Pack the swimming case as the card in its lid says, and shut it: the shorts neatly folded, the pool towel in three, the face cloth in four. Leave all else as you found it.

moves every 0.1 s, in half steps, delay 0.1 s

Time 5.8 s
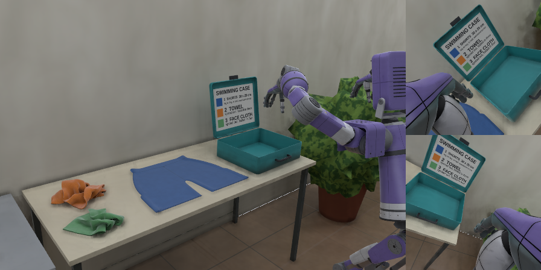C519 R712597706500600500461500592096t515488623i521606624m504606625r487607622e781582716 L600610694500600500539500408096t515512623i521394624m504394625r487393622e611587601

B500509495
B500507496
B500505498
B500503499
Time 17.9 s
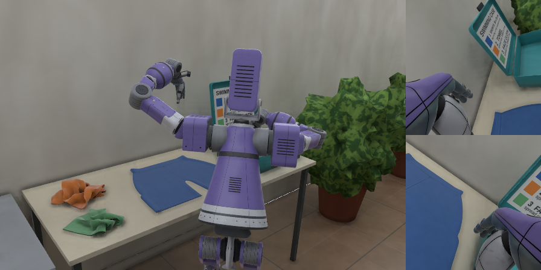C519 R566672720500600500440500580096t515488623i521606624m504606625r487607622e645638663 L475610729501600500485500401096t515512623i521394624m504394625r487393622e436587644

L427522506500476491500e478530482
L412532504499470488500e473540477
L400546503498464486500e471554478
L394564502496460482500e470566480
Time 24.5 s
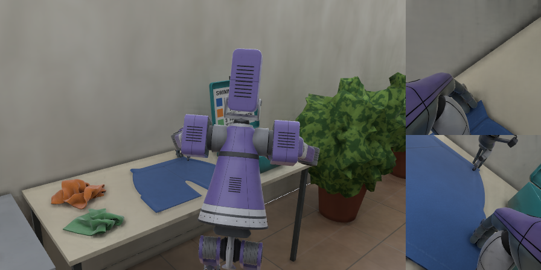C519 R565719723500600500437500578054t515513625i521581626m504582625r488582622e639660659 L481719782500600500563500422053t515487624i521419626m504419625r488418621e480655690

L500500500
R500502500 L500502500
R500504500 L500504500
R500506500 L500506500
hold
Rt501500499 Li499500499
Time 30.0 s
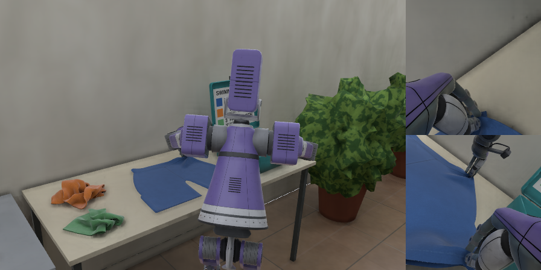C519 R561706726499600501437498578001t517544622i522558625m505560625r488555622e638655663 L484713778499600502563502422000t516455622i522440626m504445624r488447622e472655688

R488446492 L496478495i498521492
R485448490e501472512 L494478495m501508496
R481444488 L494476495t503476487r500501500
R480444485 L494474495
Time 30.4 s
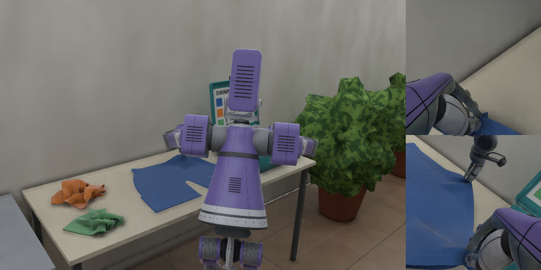C519 R558694724499600501437498578001t517544622i522558625m505560625r488555622e638651665 L483708777499600502563502422000t516455622i523441626m504445624r488448622e469654687

R479446485 L492474494
R474444480 L492474494m500508496
R472446479 L491474491
R471446478 L491474491
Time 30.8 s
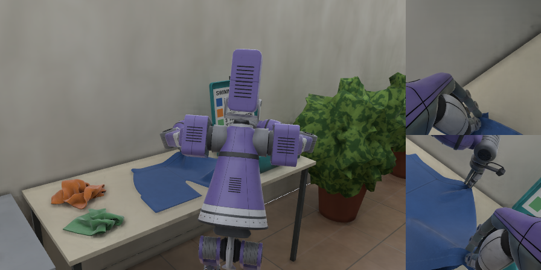C519 R553683720499600501437498578000t517544622i522558625m505560625r488555622e636646668 L481702776499600502563502422000t516455622i523441626m504446624r488449622e466652686

R469448477 L491476491t503475487e482484495
R467452476 L488476492i497521491
R465454476 L487476491
R466458474 L488480489r500501500
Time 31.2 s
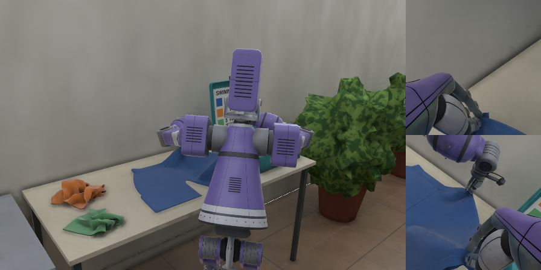C519 R546672716499600501437498578000t517544622i522558625m505560625r488555622e633640672 L479697774499600502563502422000t517455622i524442626m504446624r488449622e462649685

R466460474 L488480489
R464464473e476472517 L488480489
R464466473 L488482489
R468470475 L489484490
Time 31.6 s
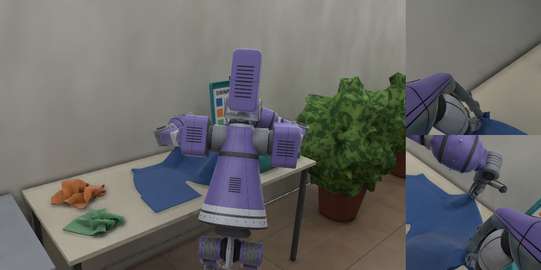C519 R539663710499600501437498578000t517544622i522559625m505560625r488555622e627635675 L476693771499600502563502422000t517455622i525442626m504446624r488450622e458648683

R470474476 L488484492
R469478477 L490486493
R471480478 L490488493
R474484480 L490490493
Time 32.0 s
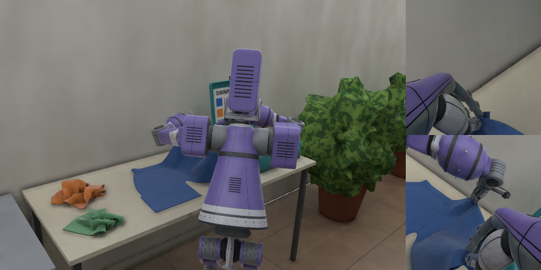C519 R532658705499600501437498578000t517544622i522559625m505560625r488555622e621631678 L474690769499600502563502422000t517455622i525442626m504446624r488450622e455646682

R478486482 L492490494
R481488484 L493492492
R484490487 L494494495
R490494493
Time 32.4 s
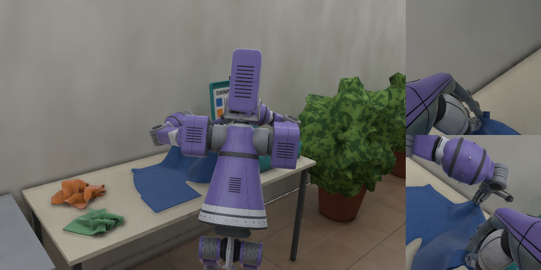C519 R527655701499600501437498578000t517544622i522559625m505560625r488555622e617629680 L472688768499600502563502422000t517455622i525442626m504446624r488450622e453646680

L500498500
hold
hold
hold
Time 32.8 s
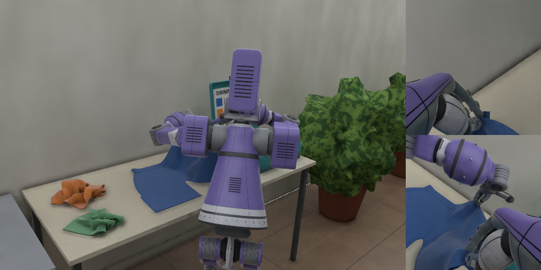C519 R527655700499600501437499578000t517544622i522559625m505560625r488555622e615628680 L472687768499600502563502422000t517455622i525442626m504446624r488450622e453646680

hold
hold
hold
hold
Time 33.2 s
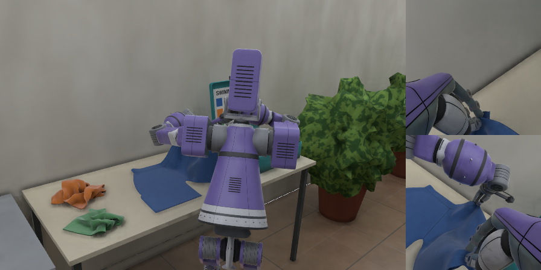C519 R527655700499600501437498578000t517544622i522559625m505560625r488555622e615628680 L472687768499600502563502422000t517455622i525442626m504446624r488450622e453646680

hold
hold
hold
hold
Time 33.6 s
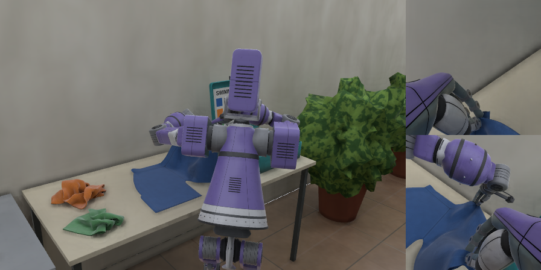C519 R527655700499600501437498578000t517544622i522559625m505560625r488555622e615628680 L472687768499600502563502422000t517455622i525442626m504446624r488450622e453646680

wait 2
B499501500
B495505500
B488511500
B480517499
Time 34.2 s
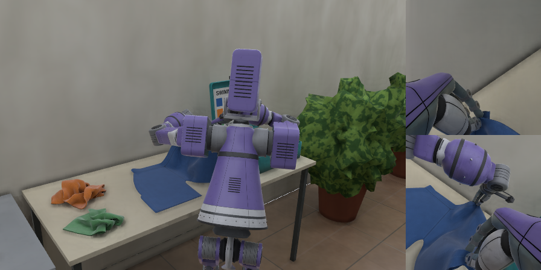C519 R526655700499600501437498578000t517544622i522559625m505560625r488555622e614628680 L471688767499600501563502422000t517455622i525442626m504446624r488450622e452646680

B473523499
B468528499
B464532499
B462533499
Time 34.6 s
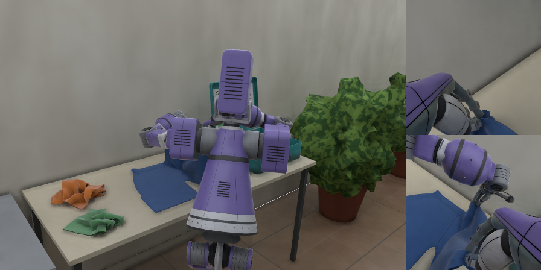C519 R513655689499600501438498578000t517544622i522559625m505560625r488555622e604629670 L459687757499600502563502422000t517455622i525442626m504446624r488450622e441646671

B460534499
B461534499
B462533499
B467530500
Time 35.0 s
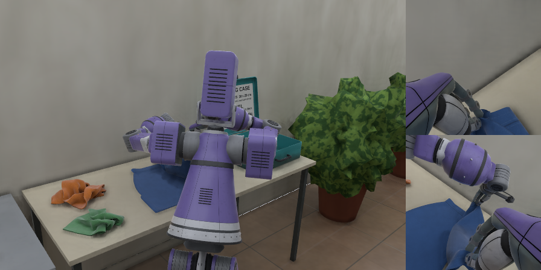C519 R496655675499600501438498578000t517544622i522559625m505560625r488555622e587629656 L442687743499600502562502422000t517455622i525442626m504446624r488450622e424646657

B472525500
B477520499
B484513499
B493506500
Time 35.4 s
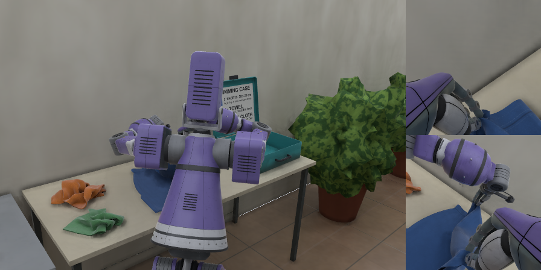C519 R484655665499600501438499578000t517544622i522559625m505560625r488555622e574628645 L430687733499600502562502422000t517455622i525442626m504446624r488450622e411646647

hold
hold
hold
hold
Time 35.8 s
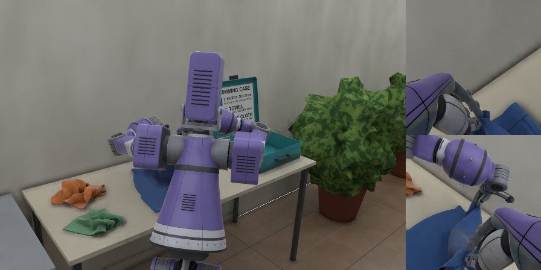C519 R484655665499600501438499578000t517544622i522559625m505560625r488555622e572628644 L429688733499600501562502422000t517455622i525442626m504446624r488450622e409646645

hold
hold
hold
hold
